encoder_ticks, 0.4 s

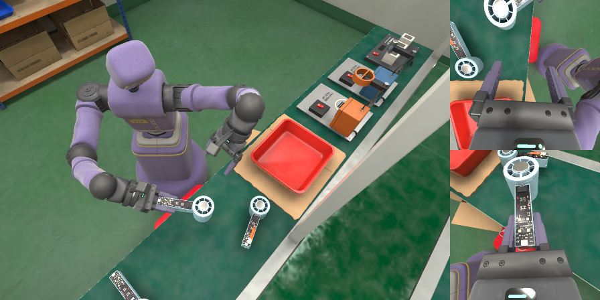R joints 103 0 -49 61 -87 65 -30, 509 150 105, 12 89 -45, 99 -14 1, 24. L joints -24 124 84 62 -58 110 -25, 422 278 193, 25 -40 -88, -73 -68 10, 68. Torso joints 64. Camera 753 273 778, -53 4 -85, 3 100 2
3220,2052,1493,2739,1055,2792,1702,24,1777,3462,3001,2755,1383,3304,1759,68,64

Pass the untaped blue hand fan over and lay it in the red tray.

3290,1987,1501,2724,1132,2910,1679,0,1777,3462,3001,2756,1383,3303,1759,68,64
